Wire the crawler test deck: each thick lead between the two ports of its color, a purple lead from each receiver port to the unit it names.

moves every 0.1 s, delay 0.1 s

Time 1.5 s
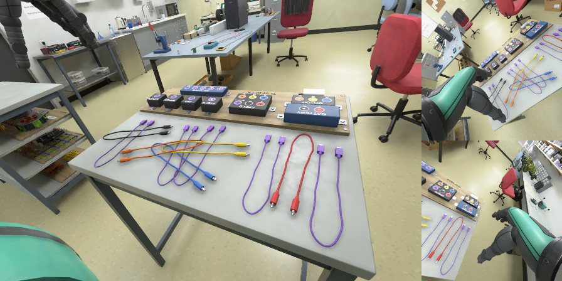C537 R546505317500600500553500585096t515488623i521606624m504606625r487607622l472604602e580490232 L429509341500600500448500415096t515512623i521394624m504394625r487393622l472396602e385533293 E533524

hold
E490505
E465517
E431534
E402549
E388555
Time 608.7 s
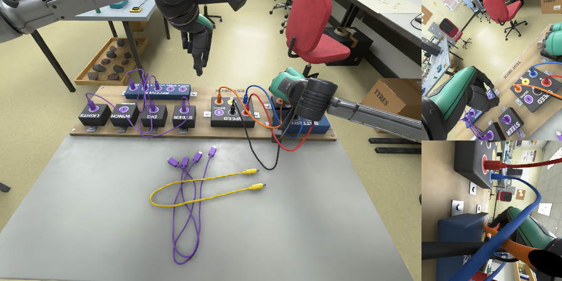C551 R552589367558562553436495576010t515529624i516565626m506544574r490541566l479539559e608551272 L489565363500600500474500403013t515473624i515433625m506457574r490459566l479461560e412526294 E500540

R501504499
R500504500
R500504500
R501504500t502499501
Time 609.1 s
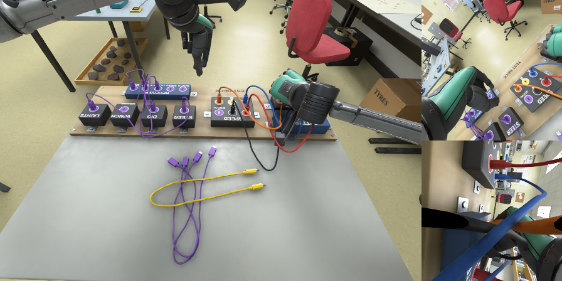C551 R553591367557561555434495575010t513530624i515565626m506544574r490541566l479539559e609552271 L489564364500600500474500403013t515473624i515433625m506457574r490459566l479461560e412526294 E500540

R501504500t503499501
hold
Rt504499500i499499499
hold
Rt503505500i500494500
Rt503504500i501496500
Rt503505500i501495500
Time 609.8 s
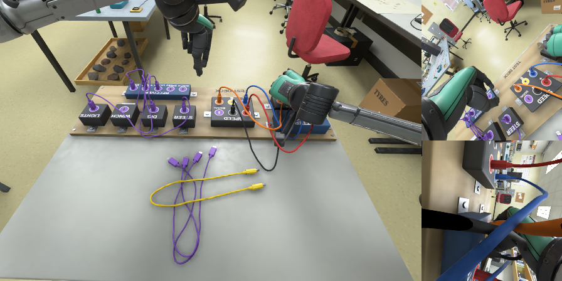C551 R553591367557561555434495575009t512529624i515564625m506544574r490541566l479539559e609552271 L489565364500600500474500403013t515473624i515433625m506457574r490459566l479461560e412527294 E500540

Rt502506500i501493500
hold
Rt502505500i501492499
Rt502505500i502490499
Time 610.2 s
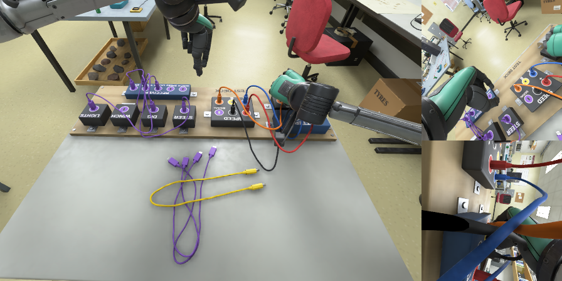C551 R553591367557561555433495574002t513535625i515561627m506544574r490541566l479539559e609552271 L489564364500600500474500403013t515473624i515433625m506457574r490459566l479461560e412527294 E500540

Rt502502500
Rt502507497i502488496m500500499
Rt503513495i503483493m500500497r500500497l500500497
Rt504519492i504480491
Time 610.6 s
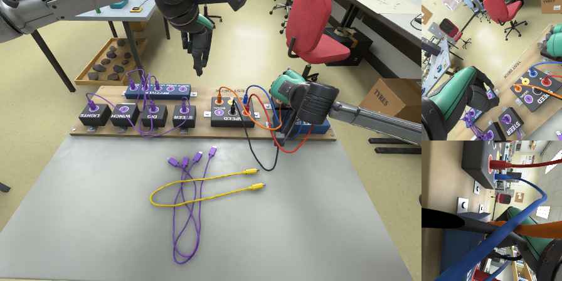C551 R553591367557561555434494574000t513536625i516558627m506544574r490541566l479539559e609552271 L489564364500600500474500403013t515473624i515433625m506457574r490459566l479461560e412527294 E500540

Rm500500497
Rt503519494i503478492m500500497r500500497l501501498
Rt503517495i501477491m500500497l501501498
hold
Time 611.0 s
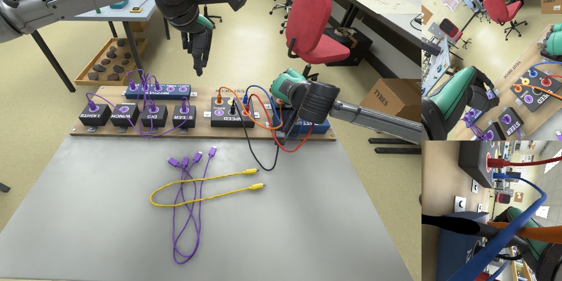C551 R553590368557560556434494575000t514539623i519559627m506544570r490540562l479540556e609552271 L489564364500600500474500403013t515473624i515433625m506457574r490459566l479461560e412527294 E500540

Rt504517494m500500497r500500497l500500498
hold
hold
R501499500498500501500m500500497r499501498l500501498
